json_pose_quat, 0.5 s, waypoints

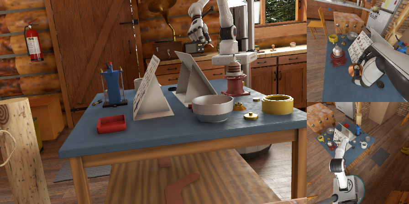R 692 74 1013, -1 40 -92, 100 3 0, 11, tips 24 43 155, 25 88 157, 9 63 95, -14 59 84, -30 57 77. Base. Camera 2329 745 1097, -80 -55 -23, -54 83 -11
{"arm": {"position": [0.692, 0.074, 1.013], "rotation": [0.146, -0.681, -0.703, -0.143], "gripper": 0.011, "thumb": [0.024, 0.043, 0.155], "index": [0.025, 0.088, 0.157], "middle": [0.009, 0.063, 0.095], "ring": [-0.014, 0.059, 0.084], "little": [-0.030, 0.057, 0.077]}, "base": [0.000, 0.000, 0.000]}

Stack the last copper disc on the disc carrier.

{"arm": {"gripper": 0.000, "thumb": [0.025, 0.046, 0.154], "index": [0.026, 0.084, 0.155], "ring": [-0.014, 0.059, 0.085], "little": [-0.030, 0.057, 0.076]}, "base": [0.006, 0.112, -0.105]}
